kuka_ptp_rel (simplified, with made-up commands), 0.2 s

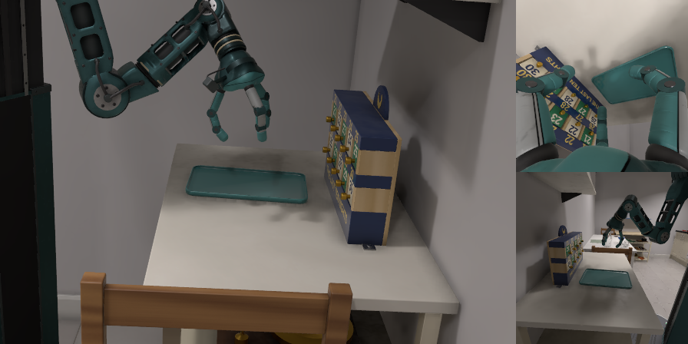R joints -49 7 126 -48 -106 -117, 385 204 175, 24 11 -97, -81 58 -13, 91, tips 0 -54 152, 47 27 152, -47 27 152. Torso joints 783. Base. Camera 1025 -971 583, -43 83 -35, 87 48 7

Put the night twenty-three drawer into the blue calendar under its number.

END
